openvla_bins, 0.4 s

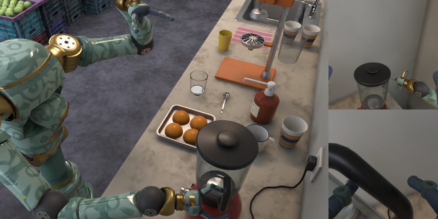R 142 218 690, 100 4 2, -4 99 -10, 42, tips 0 -27 96, 0 26 97. L -25 -207 725, 53 63 -56, -84 38 -37, 83, tips 0 50 96, 0 -49 97. Camera 908, 1 -73 -69

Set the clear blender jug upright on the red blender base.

77 132 119 128 128 128 129 128 128 128 128 128 128 128 128 128 128 128 128 255 128 128 128 128 128 128
